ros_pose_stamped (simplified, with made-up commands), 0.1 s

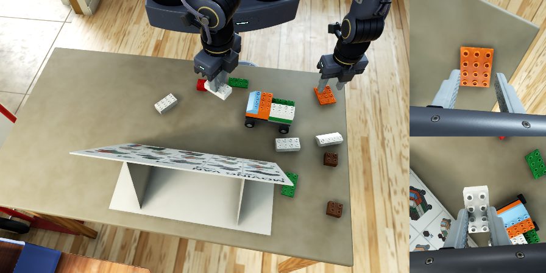R 434 -17 182, 0 -1 -100, -78 63 -1, 25. L 358 311 46, 0 0 -100, -13 99 0, 46. Base. Camera 895 -20 773, -47 -5 -88, 0 100 -5
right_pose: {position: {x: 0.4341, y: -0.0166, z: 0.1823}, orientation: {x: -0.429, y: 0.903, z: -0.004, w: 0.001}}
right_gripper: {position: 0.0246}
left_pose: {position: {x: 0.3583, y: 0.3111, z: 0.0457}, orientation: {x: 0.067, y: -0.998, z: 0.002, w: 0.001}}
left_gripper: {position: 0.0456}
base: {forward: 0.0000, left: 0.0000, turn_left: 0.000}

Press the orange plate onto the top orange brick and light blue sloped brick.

right_pose: {position: {x: 0.4270, y: 0.0492, z: 0.1747}, orientation: {x: -0.506, y: 0.862, z: 0.000, w: -0.001}}
right_gripper: {position: 0.0140}
left_pose: {position: {x: 0.3582, y: 0.3108, z: 0.0459}, orientation: {x: 0.067, y: -0.998, z: 0.002, w: 0.001}}
base: {forward: 0.0001, left: 0.0001, turn_left: 0.000}
